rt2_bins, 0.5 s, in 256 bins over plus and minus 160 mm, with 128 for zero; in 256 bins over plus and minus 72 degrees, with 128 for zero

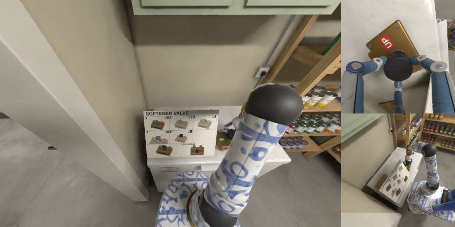R 422 -249 106, 3 1 -100, -61 79 -1, 53, tips 0 -34 146, 30 17 146, -30 18 146. Base. Camera 21 149 703, 70 -2 -71, -3 -100 0

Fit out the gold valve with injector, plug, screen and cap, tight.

0 131 129 126 127 130 128 187 128 128 128 128 128 128 128 128 128 128 128 128
